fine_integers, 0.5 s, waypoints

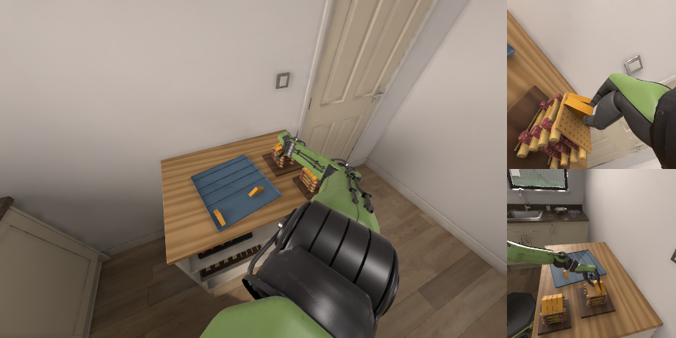R 427 -771 138, 11 -56 -82, 80 -45 41, 7, tips 15 30 124, 15 61 125, 7 44 65, -10 42 57. Base. Head -52 46. Camera 99 -64 732, 43 -55 -72, -79 -61 0
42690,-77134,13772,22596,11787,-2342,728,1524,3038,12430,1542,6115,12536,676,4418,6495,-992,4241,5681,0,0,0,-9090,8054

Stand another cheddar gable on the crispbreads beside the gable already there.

42698,-77150,13730,22592,11783,-2342,1146,1516,2696,12450,1539,6449,12581,667,4416,6482,-990,4244,5673,0,0,3,-9081,8055
